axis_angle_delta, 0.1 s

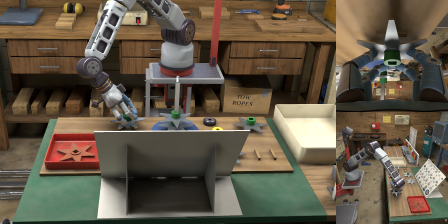R 766 -215 57, -1 59 -81, -100 0 0, 60, tips 18 -37 146, 18 38 146, -18 15 142, -18 -15 142. Base. Camera 2215 -193 844, -88 7 -47, 7 100 3

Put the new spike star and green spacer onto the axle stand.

position: 0.0 0.0 2.9; gripper: 4.5; thumb: 0.0 1.7 -0.3; index: 0.0 -2.4 -0.5; middle: 0.0 0.0 -0.1; ring: 0.0 0.0 -0.1
